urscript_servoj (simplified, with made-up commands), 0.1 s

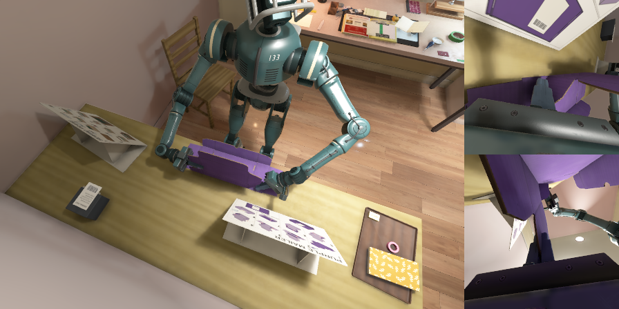R joints 43 24 -37 47 133 -83 79, 548 -107 121, 0 100 1, -100 0 0, 3. L joints 58 53 -86 88 113 -31 8, 519 172 27, 32 -67 -67, -13 -73 67, 0. Torso joints 434. Base. Camera 854 187 1007, -41 -18 -89, -38 93 -2
right: servoj([0.7500, 0.4127, -0.6457, 0.8265, 2.3202, -1.4432, 1.3832])
right: rq_move(249)
left: servoj([1.0124, 0.9245, -1.4936, 1.5274, 1.9731, -0.5331, 0.1339])
left: rq_move(255)
set_torso([0.434])
set_base([0.000, 0.000, 0.0000])

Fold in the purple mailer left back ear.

right: servoj([0.7459, 0.4110, -0.6441, 0.8185, 2.3195, -1.4379, 1.3782])
right: rq_move(254)
left: servoj([1.1216, 0.9381, -1.6736, 1.6571, 1.7072, -0.3740, 0.4276])
left: rq_move(254)
set_torso([0.435])
